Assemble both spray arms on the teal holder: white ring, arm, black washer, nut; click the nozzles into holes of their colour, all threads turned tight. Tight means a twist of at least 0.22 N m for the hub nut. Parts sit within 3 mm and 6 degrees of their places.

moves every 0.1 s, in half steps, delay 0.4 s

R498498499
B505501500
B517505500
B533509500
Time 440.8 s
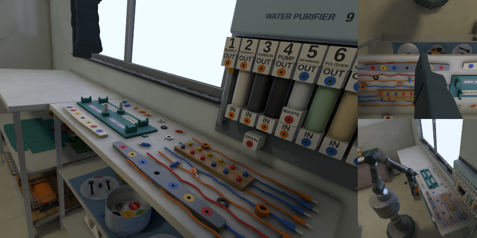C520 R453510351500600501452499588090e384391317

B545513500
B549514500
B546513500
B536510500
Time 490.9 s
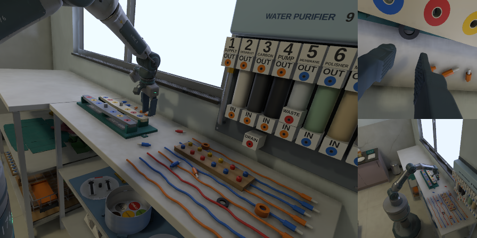C520 R467577482500596529430480569033e423469393

R500520497
R498520496
R500514497
hold
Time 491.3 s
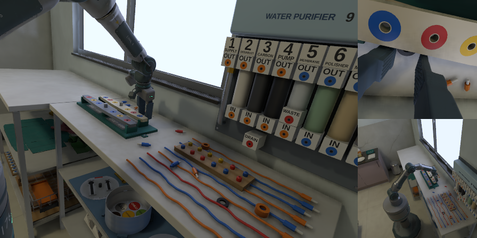C520 R466582481501596529430480569033e423469393

R498510499500500500497
hold
hold
hold
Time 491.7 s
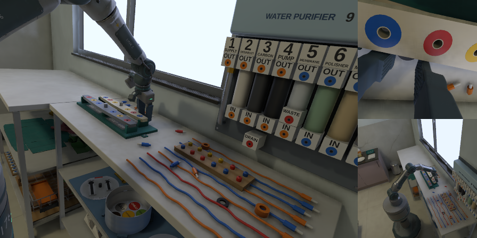C520 R466584481501596528430480569032e424470394

R494506501503500502495
hold
hold
hold
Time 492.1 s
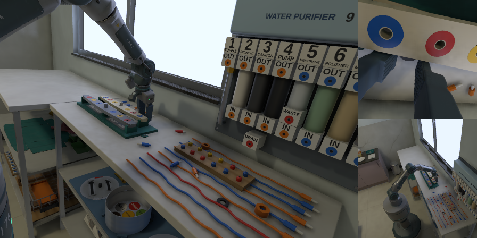C520 R466584480502596528430482569030e424470394

hold
hold
R497502500
R497494500
R502482507
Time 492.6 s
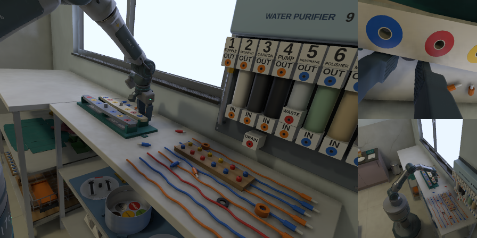C520 R466584480502596528430481569028e424470394

R515466514
R518462513
R510478507
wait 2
R500496497
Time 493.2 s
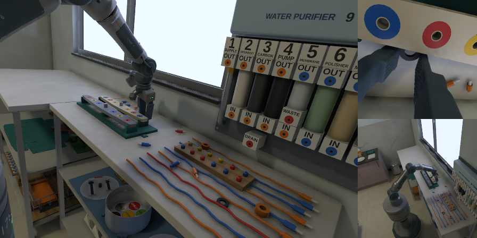C520 R467581482501596529430480569028e424470394

hold
hold
R501496498
hold
hold
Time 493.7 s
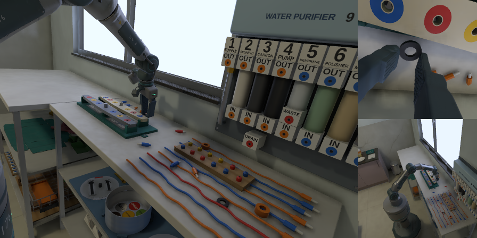C520 R468579484501596529430480569028e424470394

R500496497
hold
R500492497
R497472498
R490448500
R471426509
R450418518
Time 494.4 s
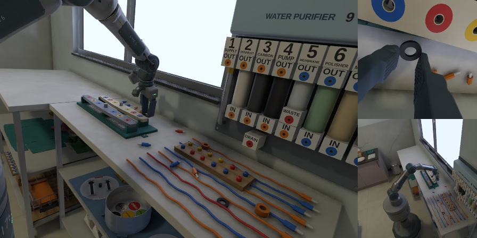C520 R469579484501596529430480569028e424470394

R424434526
R405460532
R398492534
R404514533
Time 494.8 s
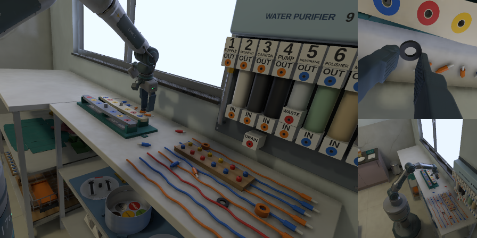C520 R466570484501596529430480569028e422467392

R428528524
R455530514
R480518503
R494504498
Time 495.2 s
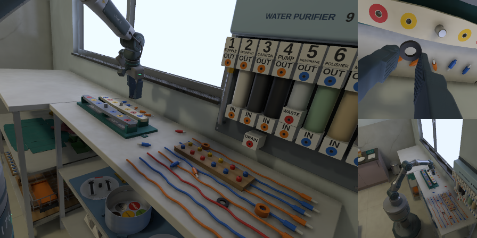C520 R446562492501596529430480569028e410462393

hold
hold
R498502499
R498510499
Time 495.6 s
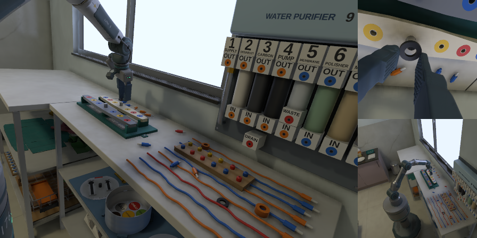C520 R438567495501596528430480569028e408464396

R498516499
R500518497
R498520496
R498522496499500502500
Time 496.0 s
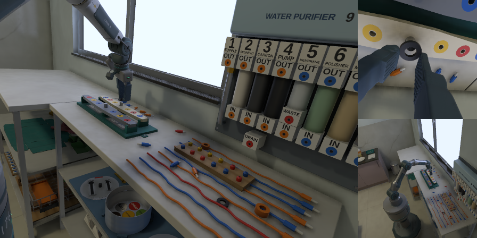C520 R437568495501596529430480569028e408464396

R500514497
hold
hold
R500494497501500498496
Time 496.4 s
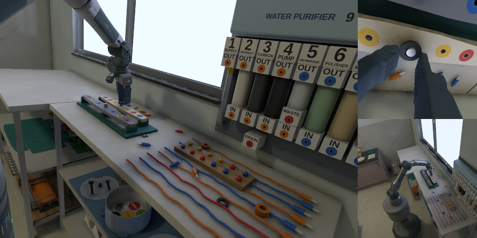C520 R437571495501596529430480569028e408465397

R500496497501500498508
hold
R498496496500500500510
R498496496500500500506
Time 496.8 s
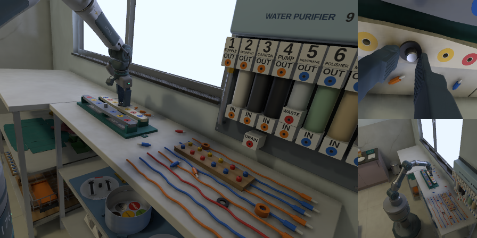C520 R437574495500596528431480569027e409466398

R501496496
R500478497
R503458492
R519448467499500502500
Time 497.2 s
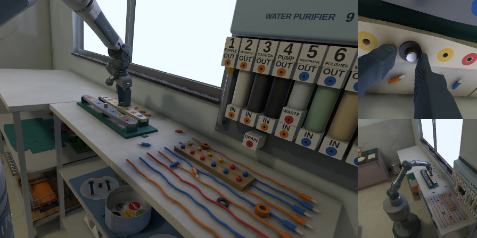C520 R437573495501596529431480569037e408466398

R541458438498498503500
R561470411496498505500
R569480394494498505500
R573488385494498505500
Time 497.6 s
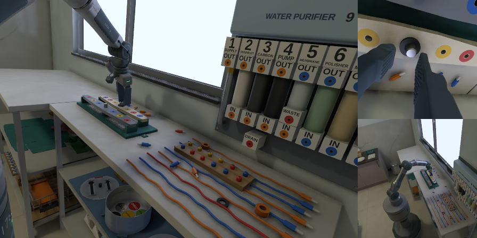C520 R438568494501596529430480569034e408463394

R574492385494498505500
R576496384492500507500
R575498386491500508500
R576500384490498507500
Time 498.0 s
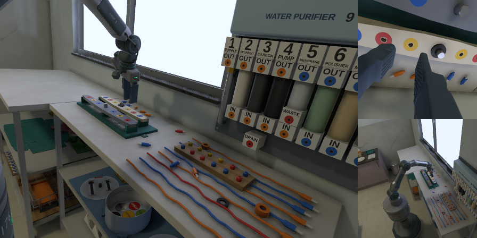C520 R451563476497597526430480569034e414455383

R575500383490498507500
R573502384489498507500
R574502385491498508500
R574504385491496508500
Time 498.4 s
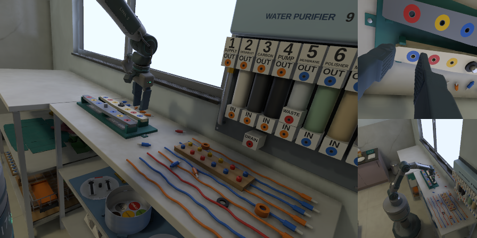C520 R465563455493597522431479569034e420452375

R576506384491496508500
R576508386488498508500
R575510385488498508500
R575510386489498507500
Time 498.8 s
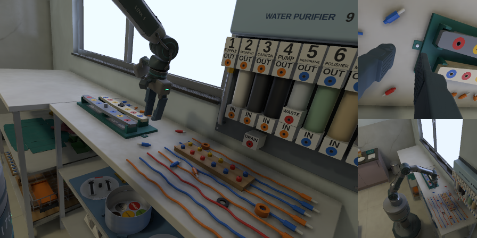C520 R482563429486598516431479569034e430452364

R574512385490498505500
R574514387492498506500
R574516387491498508500
R575518387492498506500
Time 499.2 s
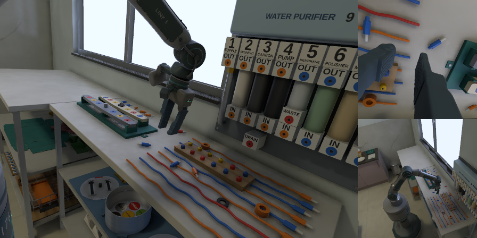C520 R496565409480598510430479569034e438455359

R573522389490498505500
R571528392492498503500
R568536400492498503500
R552540421
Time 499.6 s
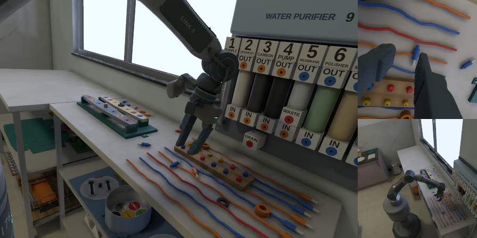C520 R512568385475597505431479569034e450461351

R533540449496500502500
R513524477
hold
hold
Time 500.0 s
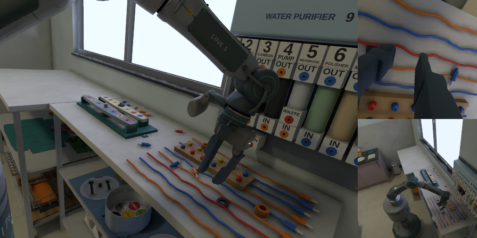C520 R529575360471596500431479569034e464475342

hold
R499498501
hold
R497498503
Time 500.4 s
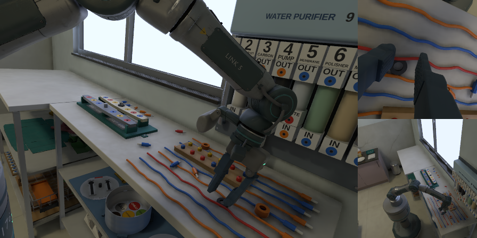C520 R532580356470595499431479569034e466478341

R496498504
hold
hold
hold
R509498502
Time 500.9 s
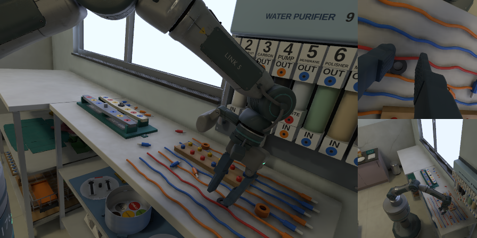C520 R532580356471596498431480569034e466478341

R517498505
R513498504
hold
R497496500
hold
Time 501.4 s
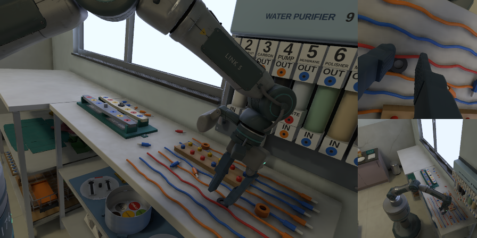C520 R533580357471596498431480569034e467479341

R499500501
R497516500
R497534500501498499500
R497536500
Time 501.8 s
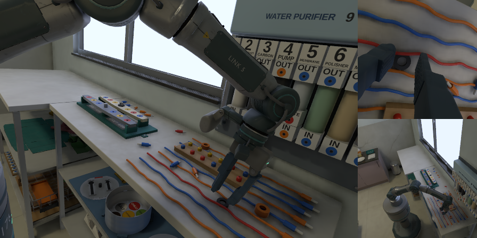C520 R535580357471596498431480569034e468481341

R497526500
R497512500
R496508502
R496508502499500501496
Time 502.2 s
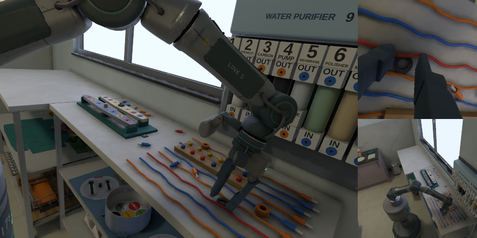C520 R535586357471596499430480568034e469483342

hold
hold
hold
R493504502501500501495
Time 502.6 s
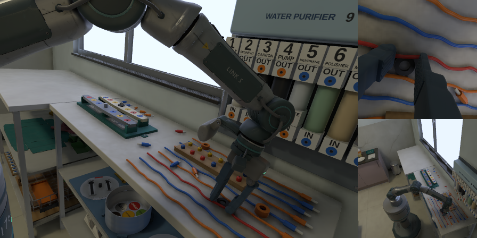C520 R535587357472596498430481569033e469483342

hold
hold
hold
hold
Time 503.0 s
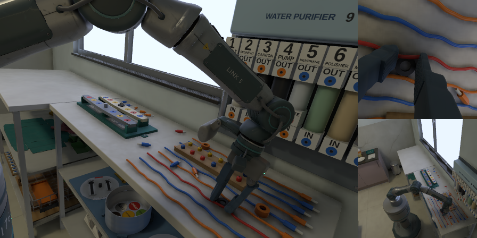C520 R535587357472596497430481569029e469483342

R493504502500500503496
R493500502500500503508
R494492500
R496478502
R497460500
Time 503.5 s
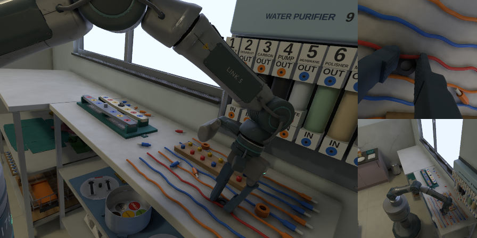C520 R535587357472596498430481569027e469483342

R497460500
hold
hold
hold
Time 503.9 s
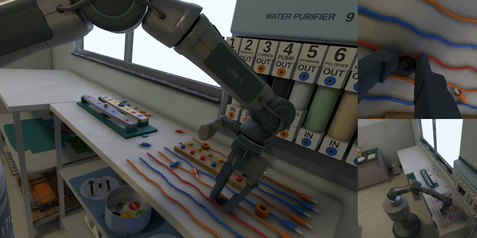C520 R535585357471596498430480569027e468482342

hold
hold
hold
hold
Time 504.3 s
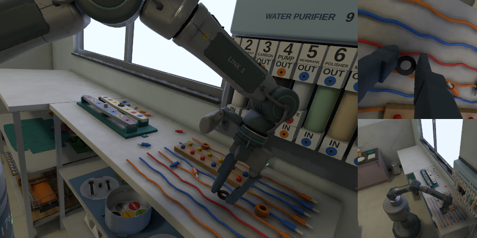C520 R535581357471596498430480569028e468481341

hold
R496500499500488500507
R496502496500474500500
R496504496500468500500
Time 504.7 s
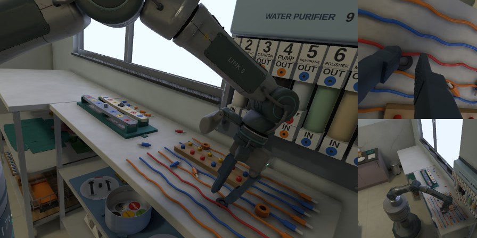C520 R535581357471596498430480569025e468481341

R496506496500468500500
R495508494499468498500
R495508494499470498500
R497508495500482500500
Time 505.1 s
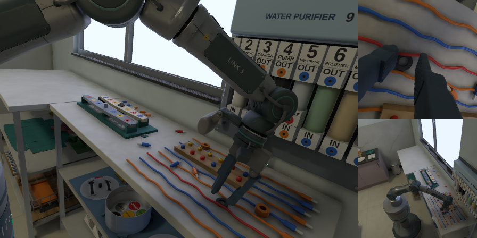C520 R535581356471596496424480562032e468481342

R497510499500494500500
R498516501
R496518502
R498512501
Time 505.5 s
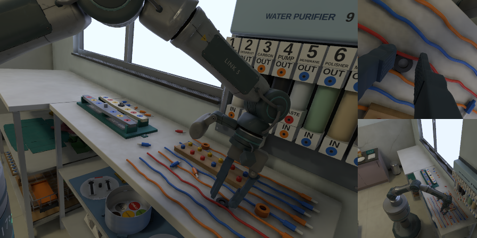C520 R534584355474596488411481542032e467481344

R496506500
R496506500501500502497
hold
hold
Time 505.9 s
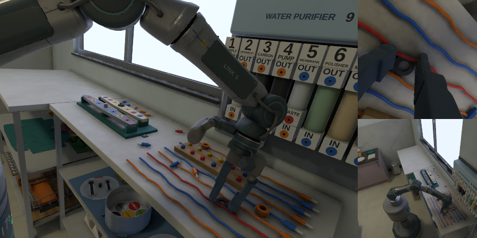C520 R534587355474596488411481541032e468482344

hold
R494504501501500502494
hold
hold
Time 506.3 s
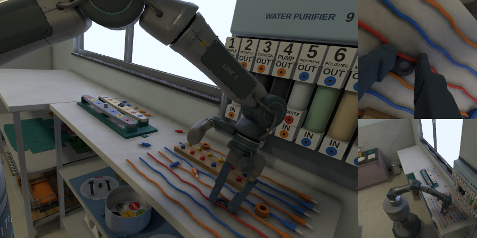C520 R535587355474596488411481541030e468482344

hold
hold
hold
R494502501
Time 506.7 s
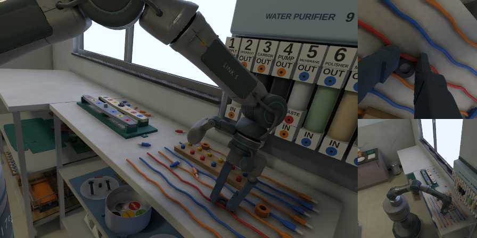C520 R535586355475596489411481541025e468482344

R494494501
R494480501
R496462500
R497460499
hold
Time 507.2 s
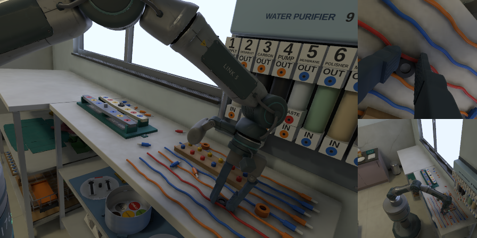C520 R534587355474596489411481541026e468482344

R498494501
hold
hold
R479482520
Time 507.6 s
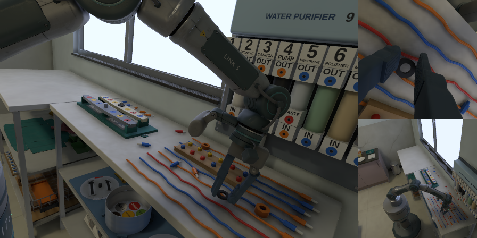C520 R534581355474596489411480541026e467480343

R457470543500502500500
R431464570499504498500
R414470586498506501500
R408474595500506500500
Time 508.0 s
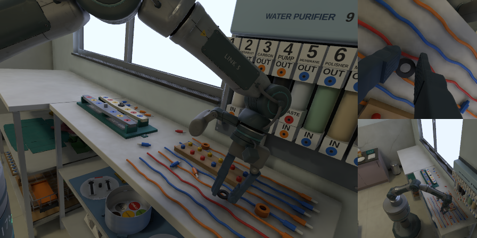C520 R533580356473596489411480541026e466478344

R407478597501506502500
R406480597501508502500
R404482597501508502500
R404484597500510500500
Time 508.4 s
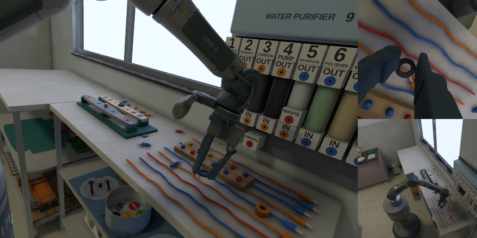C520 R517574372474596489412481544026e455467351

R405486597501510502500
R406486598501510502500
R407488598503510501500
R405488598503510500500
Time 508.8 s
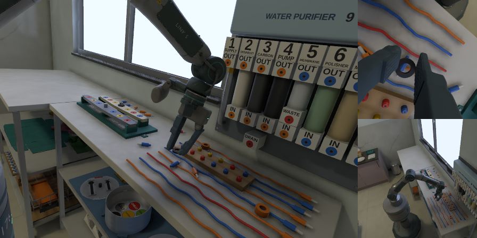C520 R500571390473596490415481548026e447461357

R405488598501510502500
R406488598501510502500
R406490598501510502500
R406490596501510502500
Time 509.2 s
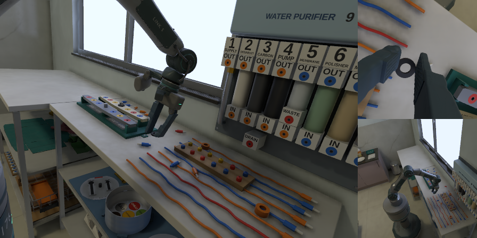C520 R481569410472596492418481555026e436457365

R407492598501510502500
R408492598503510500500
R407492597503508500500
R406494595501508501500
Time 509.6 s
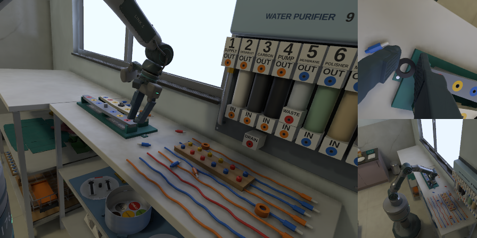C520 R459567433471596494423481561026e425455375

R407496597501508501500
R408496598501508501500
R410498594
R426502576504504501500
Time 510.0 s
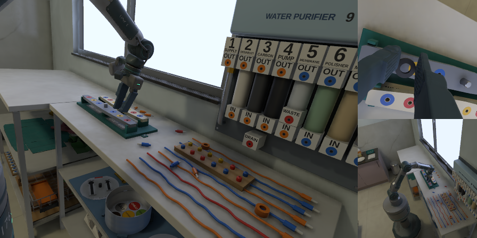C520 R442566451471596495426481565026e418457382

R449506553504504501500
R474502528
hold
hold
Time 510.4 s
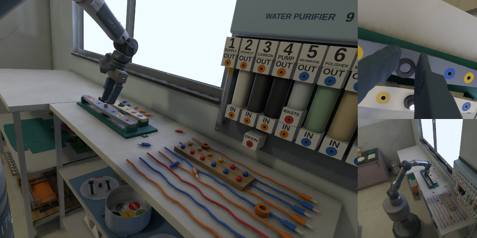C520 R423566470471595496429481568026e411462392

hold
hold
R500498497
R500498494
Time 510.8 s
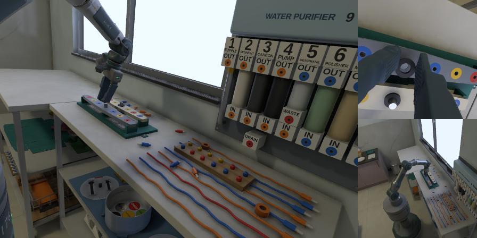C520 R418567476470595497430480569026e408465396

hold
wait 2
R500502497
R500508497
R500514497
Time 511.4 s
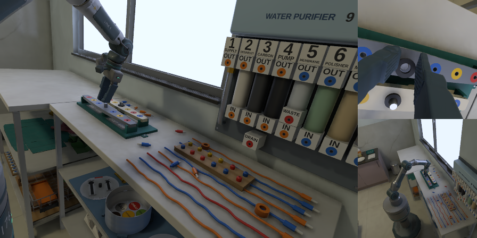C520 R418567476470595498431480569026e408464396

R498518496
R498520496
R500520497
R500512497
hold
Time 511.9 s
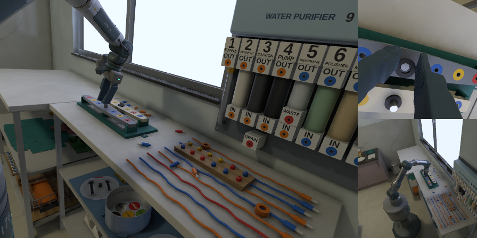C520 R418569476470595498431480569026e408465397

hold
hold
hold
R500498497500500500508
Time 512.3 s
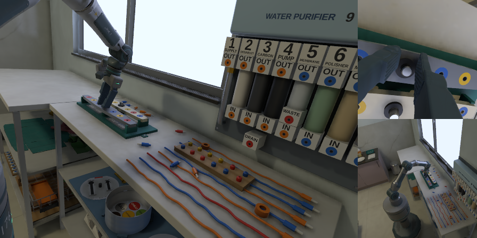C520 R418573475470595498430480569026e409467398

hold
hold
hold
R500492497
R499476499
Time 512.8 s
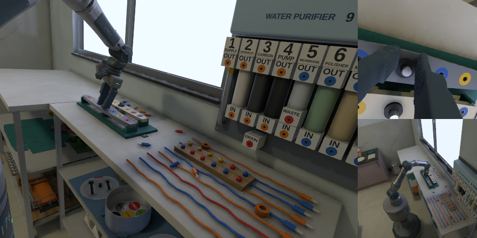C520 R418573475470595498430480569034e409467398

R504456496
R529450486501500496500
R564456475503502494509
R596468463505502491500
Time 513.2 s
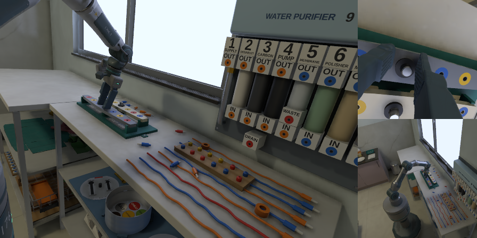C520 R418573475470595498431480569034e409467398

R615478456505502488500
R624488453506502484500
R625494454508502483500
R625498454509502481500
